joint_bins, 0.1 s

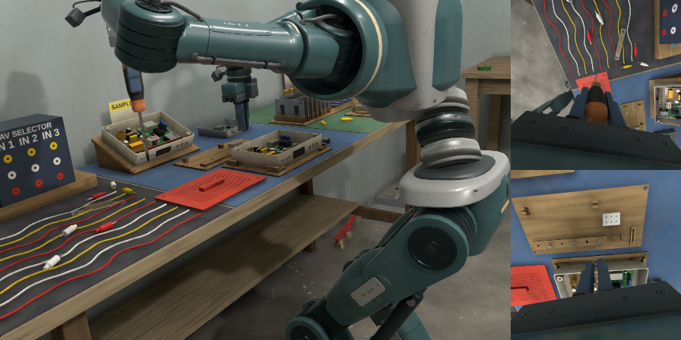R joints 100 15 -105 90 -80 78 -116, 457 -18 77, 0 0 -100, 14 -99 0, 8. L joints 116 70 -91 103 -75 111 96, 397 371 254, -2 -1 -100, 87 -49 -1, 29. Torso joints 291. Base. Camera -381 975 376, 60 -74 -31, -79 -61 -8

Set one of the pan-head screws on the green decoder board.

130 138 128 146 125 127 119 13 128 128 128 128 128 128 128 0 128 128 128 128
